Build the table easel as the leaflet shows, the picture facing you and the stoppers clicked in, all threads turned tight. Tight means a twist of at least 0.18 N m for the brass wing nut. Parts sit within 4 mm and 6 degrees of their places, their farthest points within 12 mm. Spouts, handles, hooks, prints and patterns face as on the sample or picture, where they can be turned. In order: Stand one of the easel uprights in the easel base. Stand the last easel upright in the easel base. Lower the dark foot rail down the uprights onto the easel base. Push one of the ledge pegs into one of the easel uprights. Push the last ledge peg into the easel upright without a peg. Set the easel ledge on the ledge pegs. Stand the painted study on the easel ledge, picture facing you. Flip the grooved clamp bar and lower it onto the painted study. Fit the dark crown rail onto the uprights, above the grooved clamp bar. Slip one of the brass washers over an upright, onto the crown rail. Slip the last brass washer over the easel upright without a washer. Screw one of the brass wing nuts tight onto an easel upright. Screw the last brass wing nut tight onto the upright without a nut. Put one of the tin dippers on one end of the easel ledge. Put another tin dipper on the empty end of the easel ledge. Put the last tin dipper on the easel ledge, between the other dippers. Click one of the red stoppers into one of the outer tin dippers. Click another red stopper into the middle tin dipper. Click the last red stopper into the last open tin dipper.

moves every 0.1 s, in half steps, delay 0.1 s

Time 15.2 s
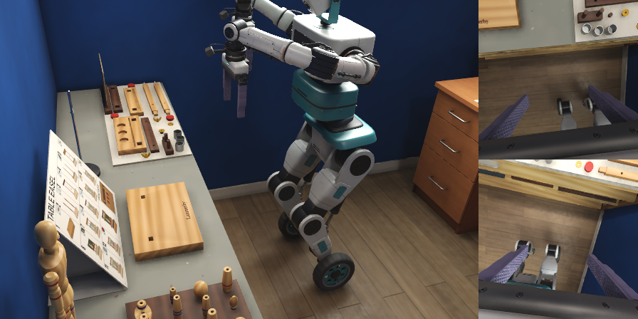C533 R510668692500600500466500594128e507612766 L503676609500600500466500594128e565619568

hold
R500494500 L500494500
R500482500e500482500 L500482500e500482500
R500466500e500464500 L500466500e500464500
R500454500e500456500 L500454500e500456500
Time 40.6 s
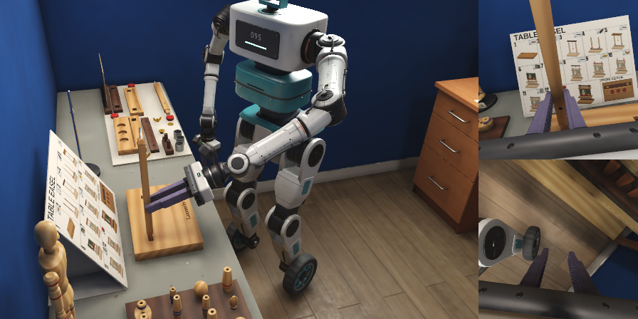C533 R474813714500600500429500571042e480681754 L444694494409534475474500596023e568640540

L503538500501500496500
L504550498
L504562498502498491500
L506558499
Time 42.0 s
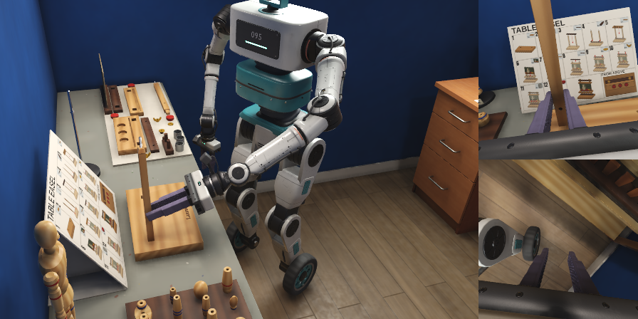C533 R474813714500600500429500571042e480681753 L445700494409532475474500596023e566646541

L503510500500500497500
L501504498501500498519
hold
hold
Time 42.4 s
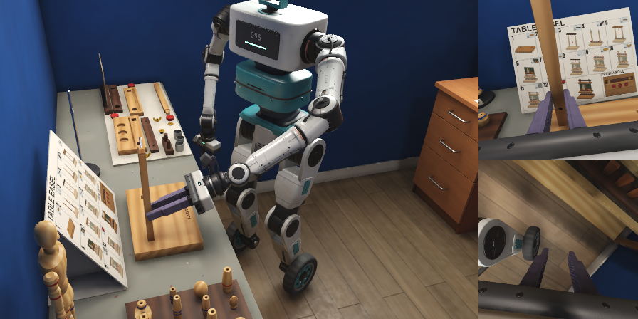C533 R474813714500600500429500571042e480681754 L445700494409532475474500597023e567646541

hold
hold
hold
L500498503
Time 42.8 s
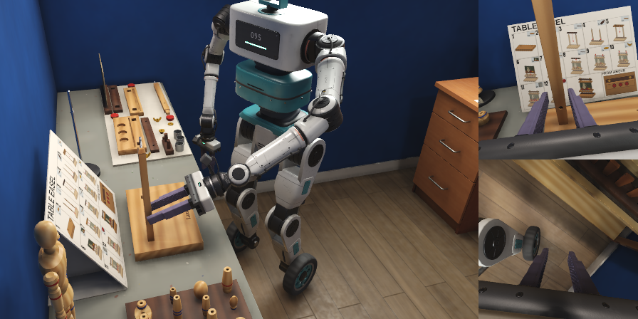C533 R474813714500600500429500571042e480681754 L445701494409533475474500597042e567646541

L508496503
L516492505
L531486513
L544482525
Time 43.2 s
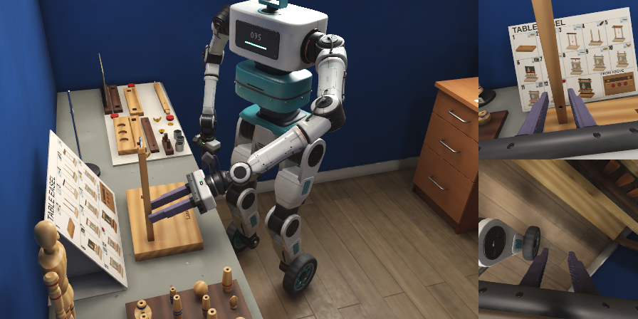C533 R474813714500600500429500571042e480681754 L447700494409533475474500596042e569645540

L552484544
L555488563500502500491
L553492579
L551496590
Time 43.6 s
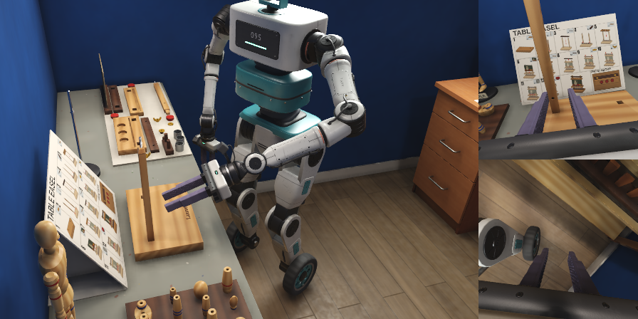C533 R474813714500600500429500571042e480681754 L457696504409534475474500597042e587650541

L547498594499500502500
L547498594
L544498585e554550548
L535498573e544546548
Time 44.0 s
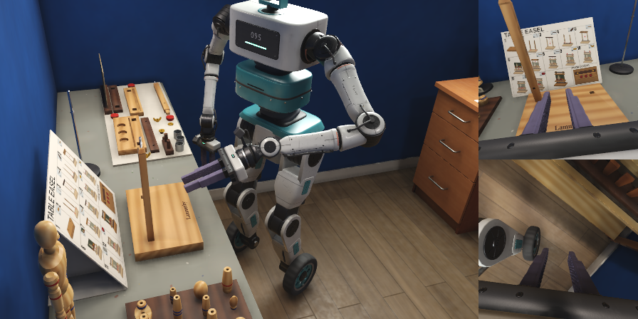C533 R474813714500600500429500571042e480681754 L469696524409534475474501596033e604663551

L524500552e528534536
L515500531e516520522
L507502515
hold
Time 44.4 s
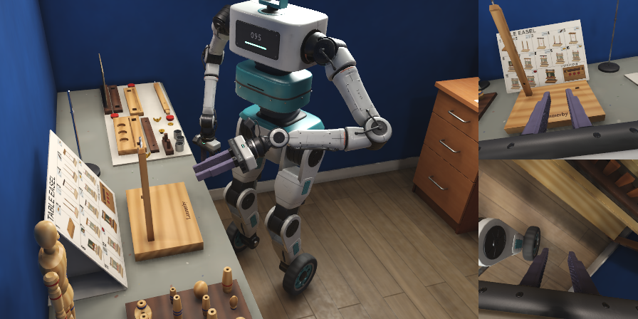C533 R474813714500600500429500571042e480681754 L474695536409533475474500596033e611671559

hold
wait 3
L498502499
hold
hold
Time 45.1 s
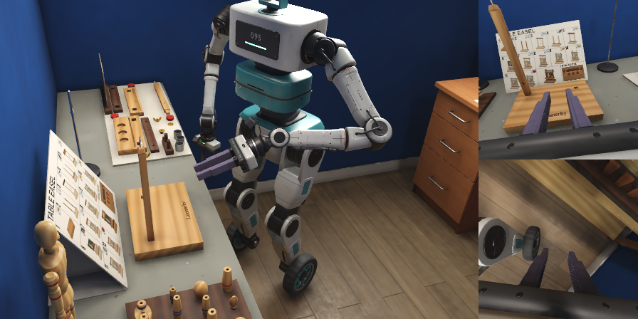C533 R474813714500600500429500571042e480681754 L475695537409533475474500597033e611671559

hold
B500500498
B500500491
B500500481
L499500502 B500500470
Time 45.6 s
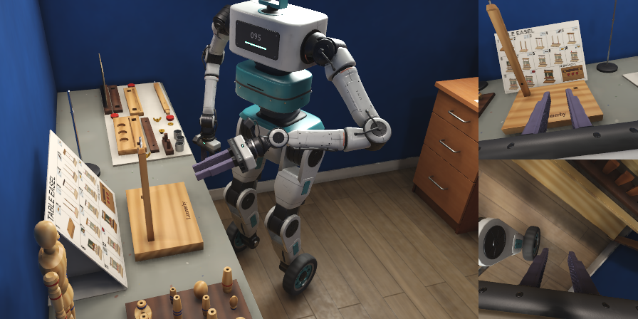C533 R475813715500600500430500572042e481681754 L473696537409533476475500597033e610671558

B500500460
L499500502 B500500451
R502500501 L499500502 B500500444
B500500437
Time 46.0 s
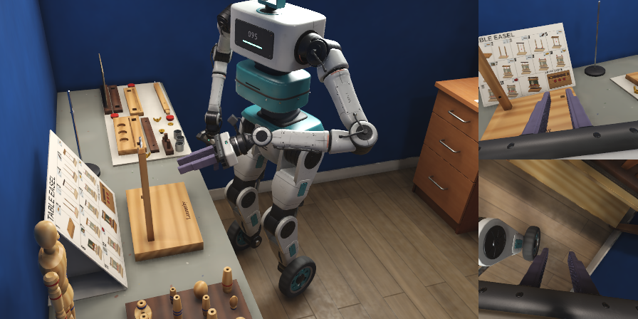C533 R481813723500600500439500579042e492681762 L458696547406533487487500599033e597671551

L499500502 B500500431
B500500427
B500500425
B500500423
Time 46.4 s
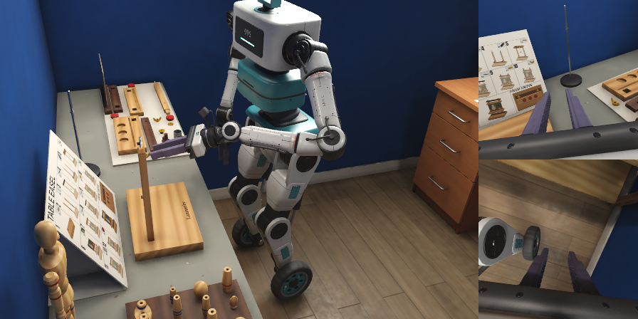C533 R495813736500600500457500590042e513681771 L435696569406533507508500600033e571672544

B500500422
B500500424
B500500427
B500500430
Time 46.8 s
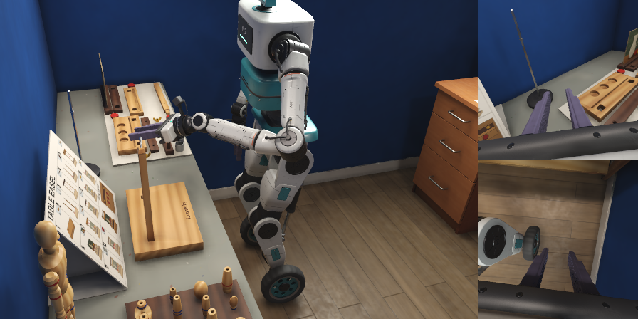C533 R513813746500600500480500598042e539681776 L415696598410533529531500595033e541672542

B500500435
B500500442
B500500450
L501500498 B500500459
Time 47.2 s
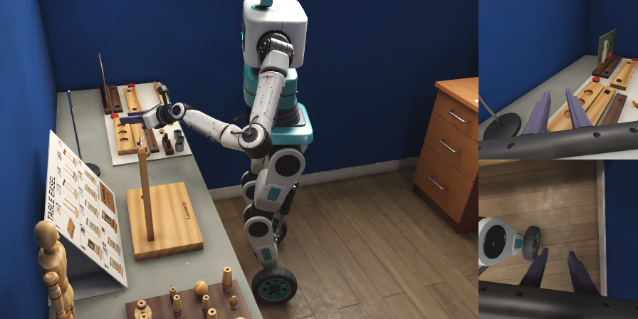C533 R529813752500600500500500600042e561681776 L404696626418533547550500587033e516672545

B500500468
B500500478
L500500497 B500500488
R497500500 B500500494
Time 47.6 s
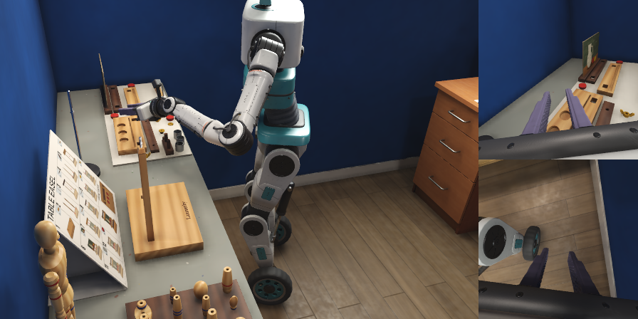C533 R538813753500600500510500599042e572681773 L401696641423533555558500581033e504671549

B502500491
B504500481
R502500501 B506500469
B508500458
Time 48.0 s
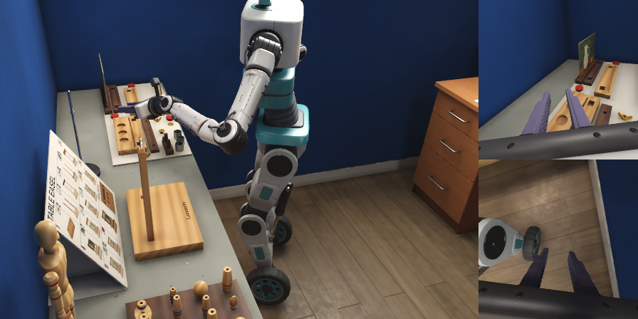C533 R540813753500600500514500599042e575682773 L399696646425533558561500579033e499671550

L500498503 B509499449
B511499441
L500500503 B512499434
R501500498 B513499429
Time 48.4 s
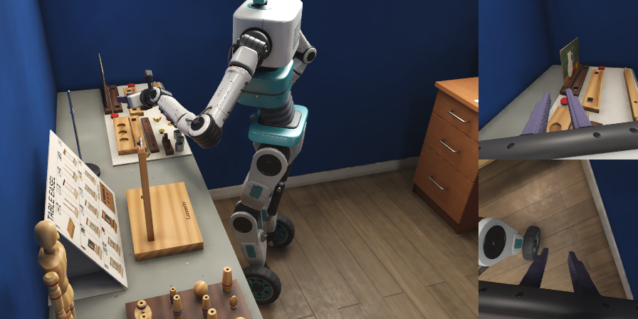C533 R550813754500600500529500596042e587681768 L394695670435533569573500569033e478671560

B514499426
B514499424
B514499423
B514499424
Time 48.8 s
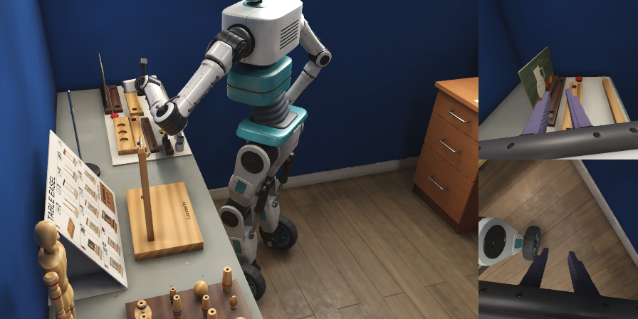C533 R564813752500600500550500587042e603681757 L392696706452533581586500550033e449671580

B514499428
B513500432
B511500438
B510499445
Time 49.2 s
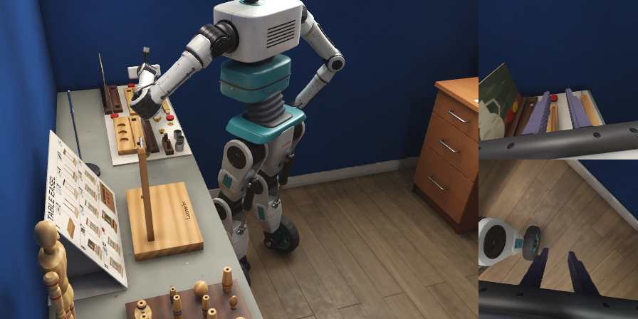C533 R577813748500600500568500573042e616681744 L399696741472533590595500530033e426671606

B508499454
B507500463
L500500497 B505500474
R499500502 B503500485
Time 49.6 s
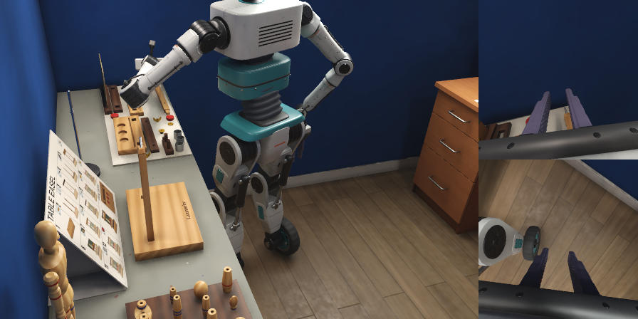C533 R584813743500600500578500562042e623681733 L408696763485533593599500515033e415671625

L498498496
hold
L498500499
hold
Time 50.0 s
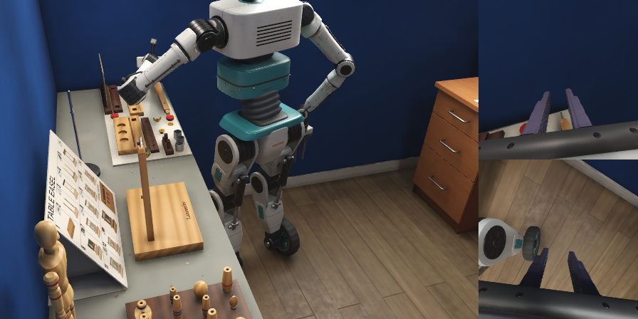C533 R586813742500600500580500560042e624681732 L410695766488533594599500513033e413671628

hold
hold
L501502498496500499500
L502506494491500498500
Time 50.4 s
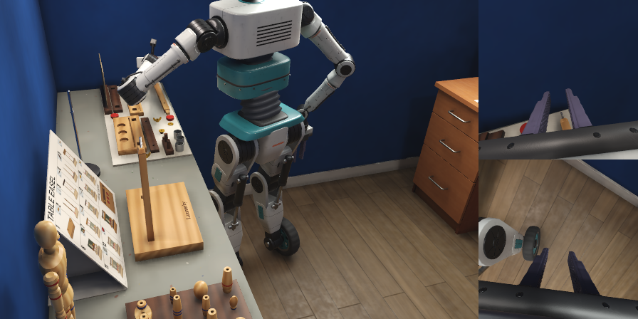C533 R586813742500600500580500560042e624681732 L410696766488534593599500513033e413671628

L503510490484498495500
L505514486476498495500
L507520483469498495500
L507522478465498494500
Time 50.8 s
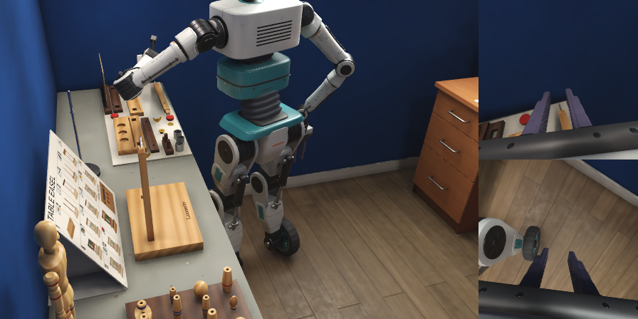C533 R586813742500600500580500560042e624681732 L410698764488547587599499514033e410667629

L508520476463498493500
L508520476464498491500
L511520476464498491500
L511520476463498493500
